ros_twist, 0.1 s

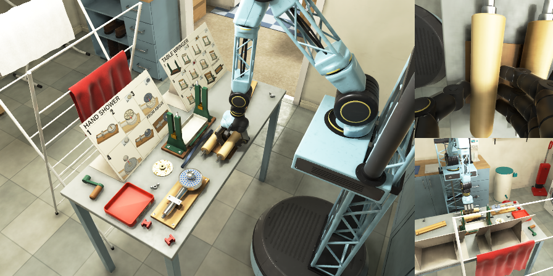R 485 48 43, 9 0 -100, 100 -1 9, 36, tips 0 -31 175, 30 29 178, 0 29 178, -30 29 178. Camera 64 1009 1160, 34 -60 -73, -87 -49 0

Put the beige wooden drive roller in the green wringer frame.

twist: {linear: {x: 0.005, y: 0.003, z: 0.209}, angular: {x: 0.11, y: -0.01, z: 0.00}}
gripper: {position: 0.021}
thumb: {thumb_x: 0.000, thumb_y: 0.000, thumb_z: 0.000}
index: {index_x: 0.000, index_y: 0.000, index_z: 0.000}
middle: {middle_x: 0.000, middle_y: 0.000, middle_z: 0.000}
ring: {ring_x: 0.000, ring_y: 0.000, ring_z: 0.000}
